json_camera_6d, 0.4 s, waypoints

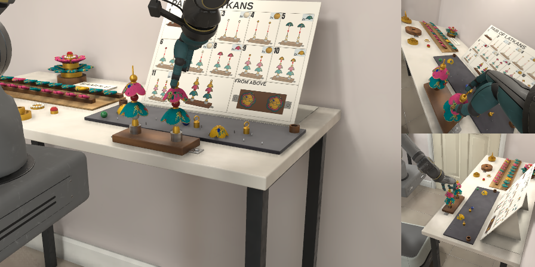R -48 -104 974, -31 91 29, 7 -29 96, 22, tips 12 15 105, 13 64 106, 6 37 62. Camera 344, 0 -95 -31
{"arm": {"position": [-0.048, -0.104, 0.974], "rotation": [-0.949, -0.314, -0.028, 0.066, -0.286, 0.956], "gripper": 0.022, "thumb": [0.012, 0.015, 0.105], "index": [0.013, 0.064, 0.106], "middle": [0.006, 0.037, 0.062]}}

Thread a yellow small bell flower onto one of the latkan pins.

{"arm": {"position": [-0.003, -0.113, 0.991], "rotation": [-0.957, -0.158, -0.243, -0.190, -0.292, 0.937], "gripper": 0.023, "thumb": [0.013, 0.015, 0.105], "index": [0.013, 0.063, 0.106], "middle": [0.006, 0.037, 0.062]}}
